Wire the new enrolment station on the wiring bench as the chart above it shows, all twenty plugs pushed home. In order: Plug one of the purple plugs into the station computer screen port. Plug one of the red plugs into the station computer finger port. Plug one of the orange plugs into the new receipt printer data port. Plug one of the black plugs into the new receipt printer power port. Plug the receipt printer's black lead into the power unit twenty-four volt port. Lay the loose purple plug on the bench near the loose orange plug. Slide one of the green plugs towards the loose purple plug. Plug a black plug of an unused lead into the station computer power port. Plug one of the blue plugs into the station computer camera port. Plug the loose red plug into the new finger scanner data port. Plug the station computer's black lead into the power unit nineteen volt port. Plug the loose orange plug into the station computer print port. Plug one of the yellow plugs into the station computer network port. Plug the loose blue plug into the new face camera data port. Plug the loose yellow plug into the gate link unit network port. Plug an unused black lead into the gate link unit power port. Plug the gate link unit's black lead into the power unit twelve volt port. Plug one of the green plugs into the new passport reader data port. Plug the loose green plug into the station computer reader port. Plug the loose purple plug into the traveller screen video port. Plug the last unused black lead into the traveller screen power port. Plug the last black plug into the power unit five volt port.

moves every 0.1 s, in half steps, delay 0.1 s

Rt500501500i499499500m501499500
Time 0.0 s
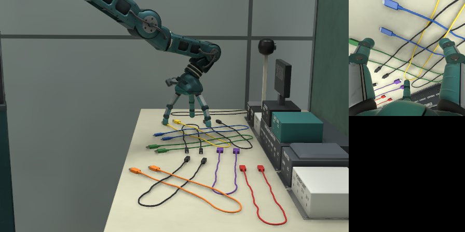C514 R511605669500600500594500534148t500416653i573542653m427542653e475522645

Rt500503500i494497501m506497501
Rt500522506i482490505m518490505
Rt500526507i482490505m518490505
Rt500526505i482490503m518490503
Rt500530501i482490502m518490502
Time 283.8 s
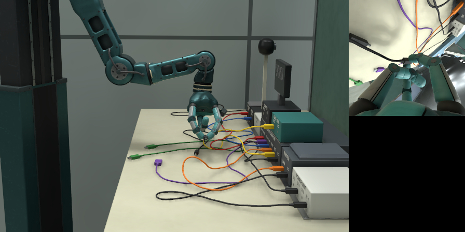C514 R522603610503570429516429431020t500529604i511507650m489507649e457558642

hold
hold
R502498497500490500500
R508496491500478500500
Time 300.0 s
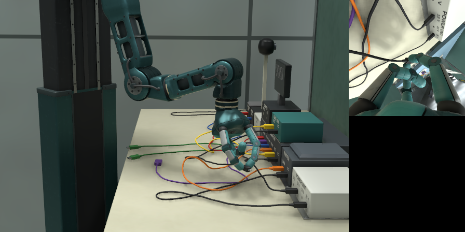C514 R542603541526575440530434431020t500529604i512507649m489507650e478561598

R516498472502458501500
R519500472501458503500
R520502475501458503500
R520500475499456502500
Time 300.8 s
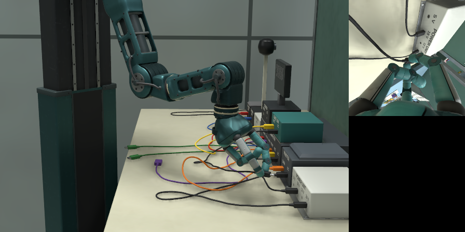C514 R550603531554577466566436460021t500529603i512507649m489507650e483557588

R526504479501454503500
R528502480499456502500
R526502484499460502500
R523502487499464502500
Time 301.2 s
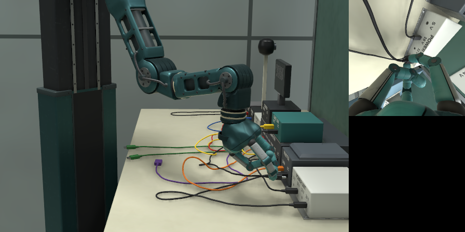C514 R556604527561578485576437483021t500529604i512507649m489507650e488552580

R517502490499472502500
R512500493500480500500
R507500497500490500500
hold
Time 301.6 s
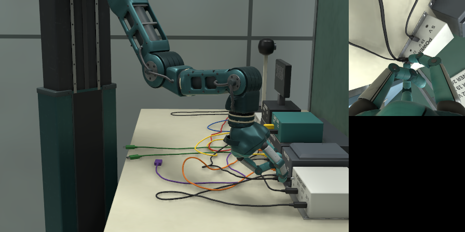C514 R560604525562578498578438499021t500529603i512507649m489507650e492548574

hold
hold
hold
hold
hold
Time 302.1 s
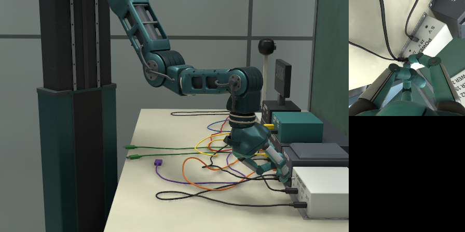C514 R560604525562578498578438500021t500529603i512507649m489507650e492547574

hold
hold
hold
hold
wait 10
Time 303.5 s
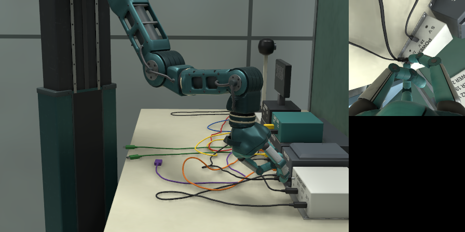C514 R560604525562578498578438500021t500529603i512507649m489507650e492548574

hold
hold
hold
hold
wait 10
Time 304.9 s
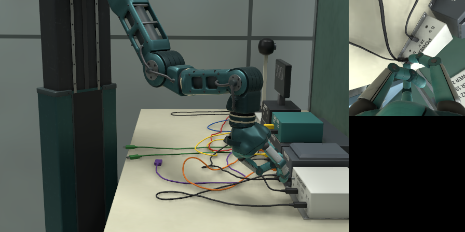C514 R560604525562578498578438500021t500529603i512507649m489507650e492548574

hold
hold
hold
hold
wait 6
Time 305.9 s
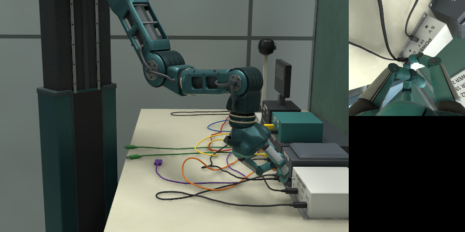C514 R560604525562578498578438500021t500529604i512507649m489507650e492548574

hold
hold
hold
hold
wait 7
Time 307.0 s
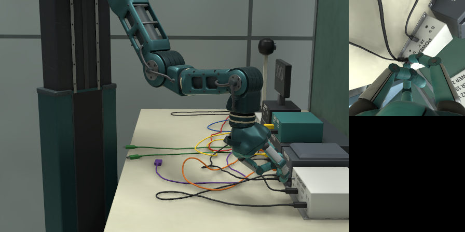C514 R560604525562578498578438500021t500529603i512507649m489507650e492548574

hold
hold
hold
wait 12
R500502500
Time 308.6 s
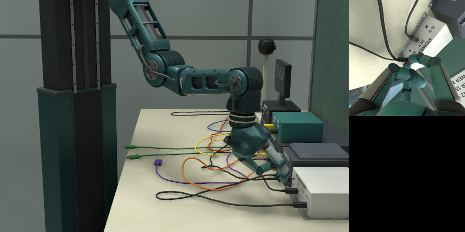C514 R560604525562578498578438500021t500529603i512507649m489507650e492548574

R501516498500498500500
R502534497
R505544496501498503500
R507544497499498502500
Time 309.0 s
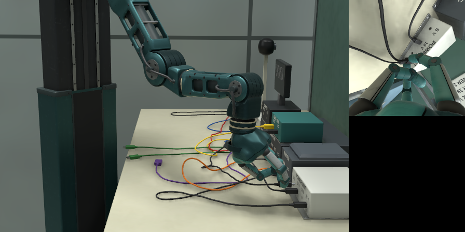C514 R561609525562578499578438501020t500529604i512507649m489507650e493547574

R511534498
R513524499
R514512500500500500500
R514506500
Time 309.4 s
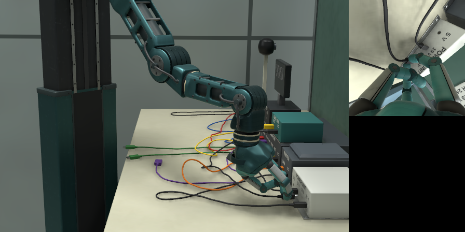C514 R563615525562579499579438502021t500529603i512507649m489507650e496544571

R514500500
R514500500
R514500500
R517498500
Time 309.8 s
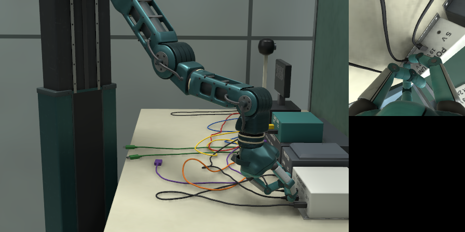C514 R566616525562579499579438502020t500529603i511507649m489506650e498542570

R522498500
R527498499
R527500499
R530500499
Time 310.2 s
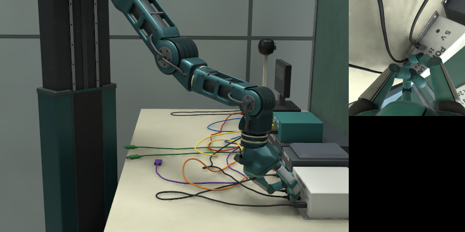C514 R567616525561579499579439501020t500529603i512507649m489506649e501539569

hold
R520496499
R510496500t500500501
R503498499t500500502
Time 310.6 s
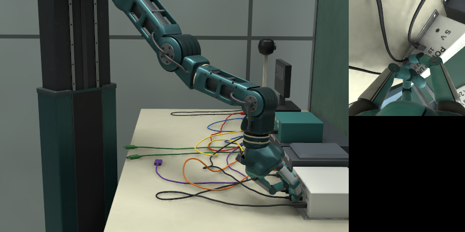C514 R568616525561579499579439501020t500529603i512507649m489506649e503537568

R501498498
hold
R503498499
hold
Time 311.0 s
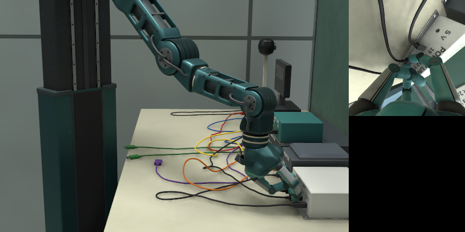C514 R568616525562579499579438502020t500529605i512507649m489506649e501539569

Rt500500498i502501498m498501498
Ri507504499m493504499
Rm493504499
Ri507504498m493504498
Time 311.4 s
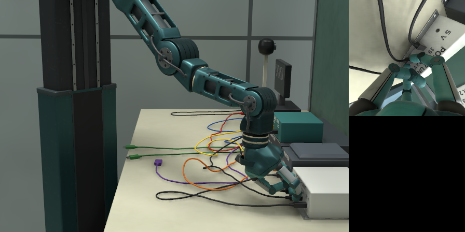C514 R568616525562579499579438502026t500529604i515509648m486508648e501539569

Rt500500501i506503501m493504501
Rt500500502i502501504m497502504
Rt500500502i497498503m501499503
Rt500500502i496498502m503498502
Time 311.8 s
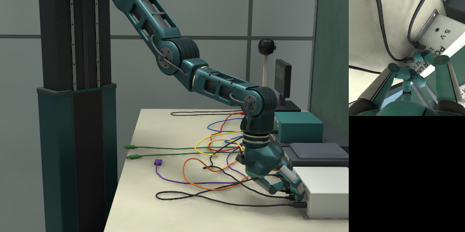C514 R568615525562579499579438502036t500529605i522512650m479512650e501539569

Ri498499502m502499502
hold
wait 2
R500498500
R500490500e501488498
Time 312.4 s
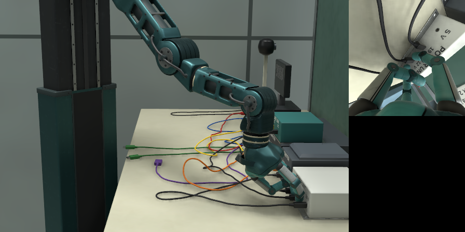C514 R568616525562579499579438502032t500529606i519511652m481511652e501539569

R500474500e501472498
R500462500e501460498
R499464502e500464500
R499478502e500478500
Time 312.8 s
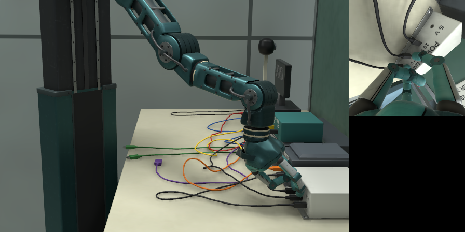C514 R568611525562579499579438502032t500529606i519511652m481511652e501534569

Re501492498
hold
hold
hold
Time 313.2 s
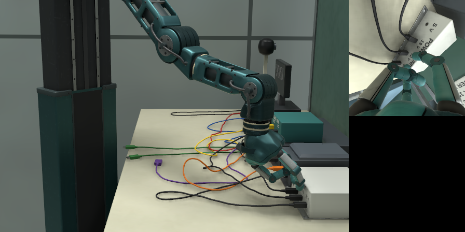C514 R568608525562579499579438502032t500529606i519511652m481511652e501531569

hold
R493496507500498500500
R484494516501494498500
R471490529501490498500
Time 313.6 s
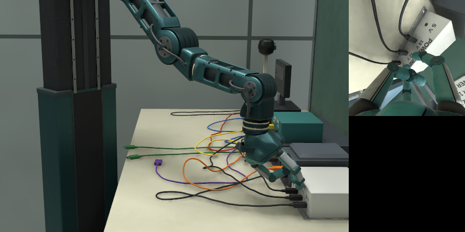C514 R567608526562579500579438503032t500529606i519511652m481511652e500532569

R459482542501484496500
R443474563501474496500
R434470583502466494500
R435470599503458492500
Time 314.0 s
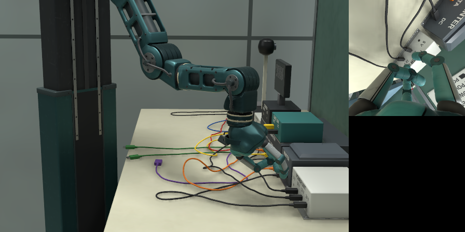C514 R558604536563577509576436513032t500529606i519511652m481511652e490543578

R445472610503450492500
R460474616505440493500
R474478620503434495500
R481480620505432496500
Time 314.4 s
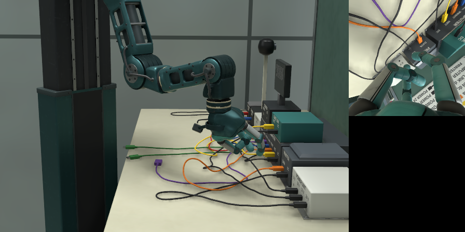C514 R547598559559574533564433538032t500529606i519511652m481511652e478552590

R487484619505432496500
R488486613504432498500
R488488610504430498500
R486492606504430498500
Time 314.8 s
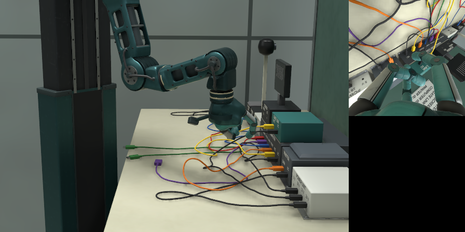C514 R544594583538572558538431561032t500529606i519511652m481511652e476554597

R482496604503432499500
R475500604502432501500
R470500605502432501500
R463502603503432499500
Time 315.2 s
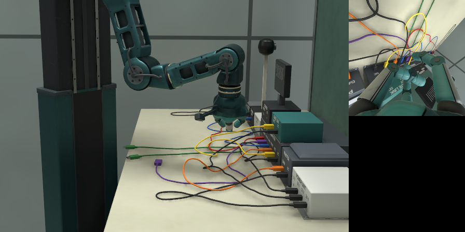C514 R538594605506571570505430571032t500529606i519511652m481511652e477555602

R459504603503432499500
R457504599500432500500
R453504594500434500500
R445506584500434500500
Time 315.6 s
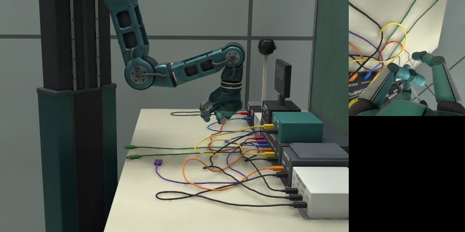C514 R529594626472571564471430565032t500529606i519511652m481511652e476555608

R440508573500434500500
R433510556498432499500
R425512543499432497500
R413520532499434497500
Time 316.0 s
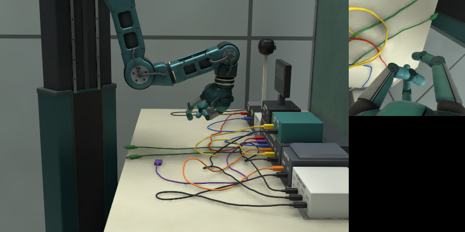C514 R515596639446572543444431545032t500529606i519511652m481511652e473556613

R402530527499434497500
R388538523499434497500
R383540519501438496500
R387538513501446496500
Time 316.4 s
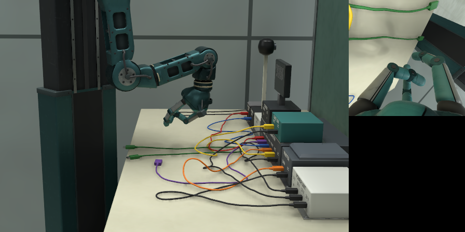C514 R494603644434574513428433515032t500529606i519511652m481511652e461557613

R397534505501456496500
R412530498501466496500
R428524495502476497500
R447518493501484498500
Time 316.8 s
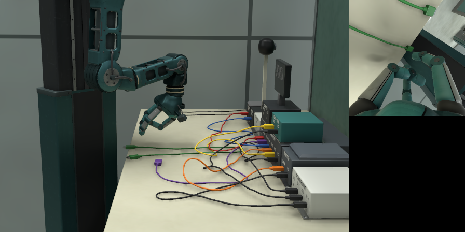C514 R474610644436576493424435492032t500529606i519511652m481511652e448557605

R463512494500490500500
R479506498500494500500
R493502500
hold
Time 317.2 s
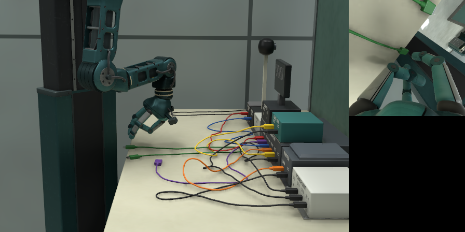C514 R467612643437577488424436487032t500529606i519511652m481511652e445556599

hold
R502512497502508501500
R503522492502516501500
R503532492500520500500
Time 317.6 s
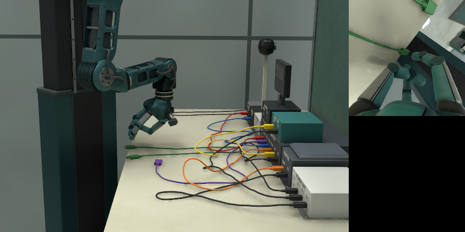C514 R467613642436576491424435489032t500529606i519511652m481511652e444556599

R502534494500516500500
R502530497
R501522498
R500512500
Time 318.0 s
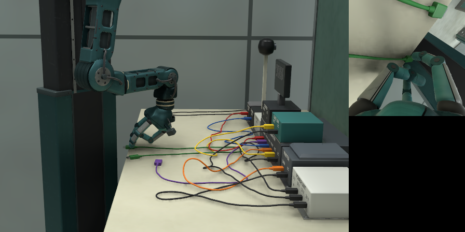C514 R468619641435576497424435496032t500529606i519511652m481511652e443556599

R500506500499500497500
hold
hold
Ri492495500
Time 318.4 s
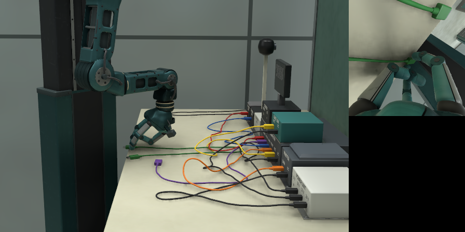C514 R468621641436577497423436496032t500529606i519511652m481511653e443556599

Ri485491492m502499500
R500500500i491495496m513493495
Ri490494498m515491492
Ri486492490m515491492
Ri485491490m515491491
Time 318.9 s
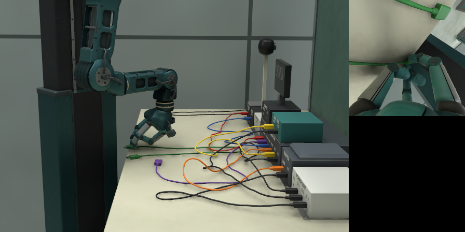C514 R468620641436577497423436496025t500529606i512507650m483510652e443556599

Rm515491491
Ri486492491
hold
hold
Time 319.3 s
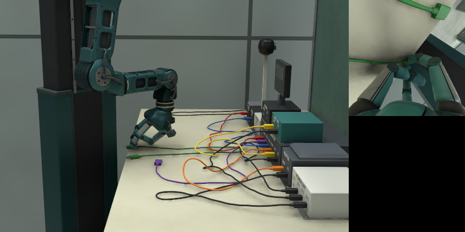C514 R468620641436577497423436496024t500529606i511506650m484510652e443556599

hold
hold
R500482500
R501466506500504500500
R505460521500520500500
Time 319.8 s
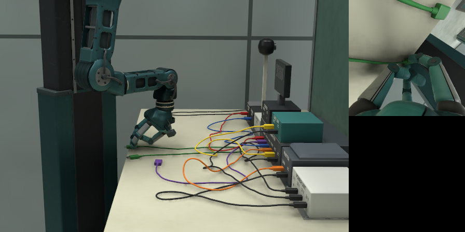C514 R468619641436577497423436496024t500529606i511506650m484509652e443555599

R511468537502540501500
R519472550502556501500
R522474556502562501500
R524476557502566501500
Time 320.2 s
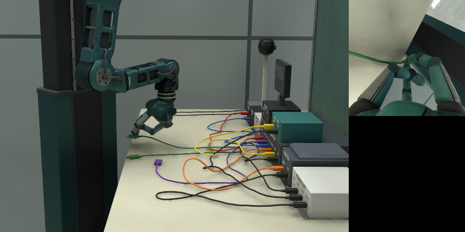C514 R470612648437577513425436514024t500529606i511506650m484509652e443556600

R525480556502566501500
R528482555501566498500
R529486554501566498500
R531488555503566499500
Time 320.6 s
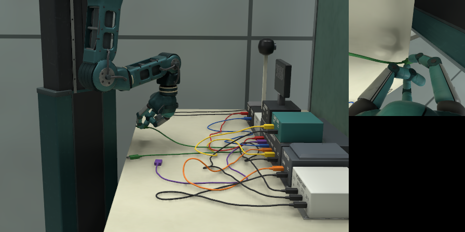C514 R476608661450577540439436546024t500529606i511506650m484509652e445556601

R535490555502566501500
R538490555500566500500
R541492554501566498500
R543492551501566498500
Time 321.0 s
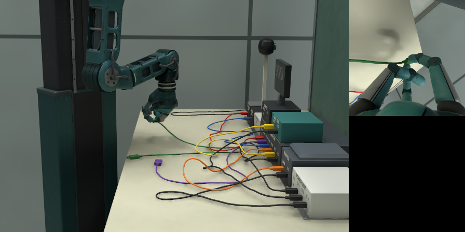C514 R483606672473576559466436568024t500529606i511506650m484509652e448557602

R546492550501566498500
R549492545501566498500
R551492542501566498500
R553492536500566500500
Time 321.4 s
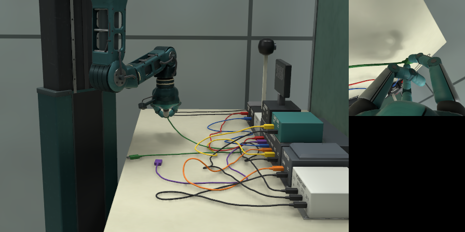C514 R493604683504576564499436576024t500529606i511506650m484509652e453557606

R555490530500566500500
R560488526500566500500
R564488524498566499500
R569488523499568497500
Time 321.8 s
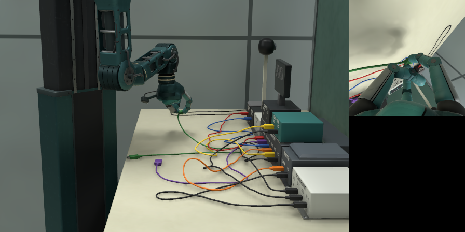C514 R505602689533576556533436569024t500529606i511506650m484509652e458557614

R572488522499568497500
R577488521498566499500
R584486519500566500500
R595486516500566500500
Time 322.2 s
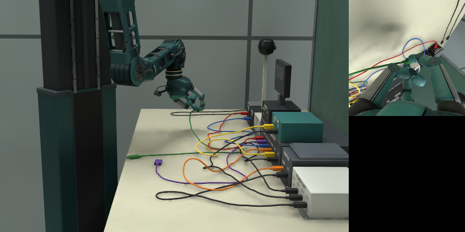C514 R520600693555576533560436547024t500529606i511506650m484509652e466556627

R605488513498564499500
R608488505497558501500
R602490499497550501500
R588492495498538499500
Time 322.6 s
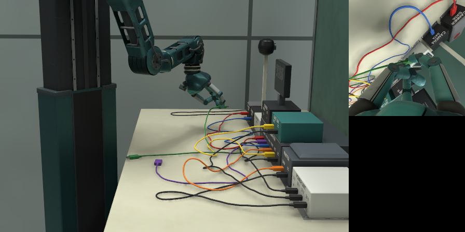C514 R541598695564576505575436517024t500529606i511506650m484510652e479549642

R572492494498528499500
R553494493500518500500
R537496496500510500500
R519498496500506500500
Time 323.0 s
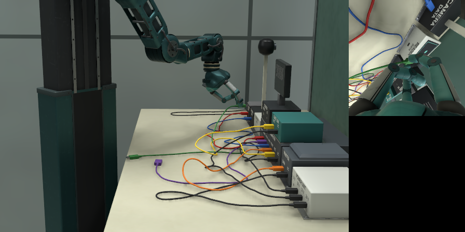C514 R557596694564576490577436501024t500529606i511506650m484510652e490541650

hold
hold
hold
R498502499
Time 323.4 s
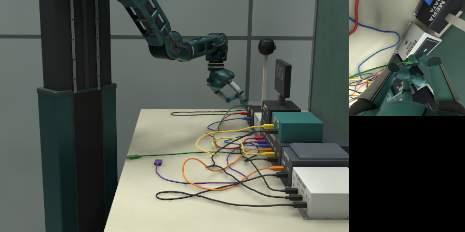C514 R559596693564576488577436499024t500529606i511506650m484510652e492539651

R500512500e498514499
R500526500e498528499
R500538500e498540499
R500538500e498540499
